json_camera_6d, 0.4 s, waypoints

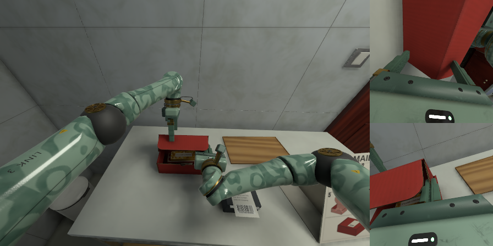R 98 109 551, 7 -36 93, 100 9 -4, 3. L -51 43 559, -1 94 35, -5 35 -94, 104. Base. Head 1 38. Camera 1366, 0 -79 -61
{"right": {"position": [0.098, 0.109, 0.551], "rotation": [0.069, -0.928, -0.367, 0.995, 0.088, -0.037], "gripper": 0.003}, "left": {"position": [-0.051, 0.043, 0.559], "rotation": [0.999, 0.026, -0.044, -0.050, 0.347, -0.936], "gripper": 0.104}, "base": [0.000, 0.000, 0.000], "head": [0.020, 0.655]}

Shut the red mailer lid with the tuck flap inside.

{"right": {"position": [0.099, 0.109, 0.551], "rotation": [0.074, -0.929, -0.363, 0.995, 0.094, -0.038], "gripper": 0.018}, "left": {"position": [-0.051, 0.048, 0.563], "rotation": [0.999, 0.026, -0.040, -0.047, 0.353, -0.935], "gripper": 0.104}, "base": [0.000, 0.000, 0.000], "head": [0.021, 0.655]}
